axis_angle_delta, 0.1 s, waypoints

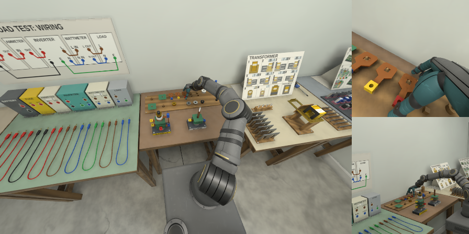R 673 -40 23, 1 39 -92, 100 -3 -1, 58, tips 12 -8 104, 13 87 105, 5 37 63. Base. Head -10 52. Camera 14 145 614, 61 -11 -79, -17 -99 0

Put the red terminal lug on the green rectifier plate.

position: 0.1 0.0 -0.9; rotation: 0.44 -0.59 0.68 0.4; gripper: 5.8; thumb: 0.0 0.0 0.0; index: 0.0 0.0 0.0; middle: 0.0 0.0 -0.1
base: 0.0 0.0 0.0
